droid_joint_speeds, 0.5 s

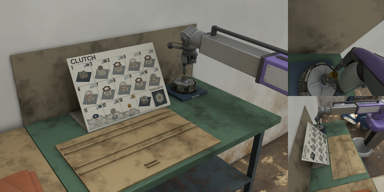R joints -7 93 264 -27 -68 49, 884 39 118, -1 0 -100, 80 -60 -1, 0, tips 16 34 122, 16 63 122, 7 32 70, -8 28 64, -17 31 56. Torso joints 638. Base. Camera -258 863 656, 80 -42 -44, -46 -89 1

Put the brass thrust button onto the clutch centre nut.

[0.00, -0.01, -0.004, 0.00, 0.01, 0.00, 0.99, 0.000, 0.000, 0.000, 0.000, 0.000, 0.000, 0.000, 0.000, 0.000, 0.000, 0.000, 0.000, 0.000, 0.000, 0.000, 0.000, 0.000, 0.000, 0.000]
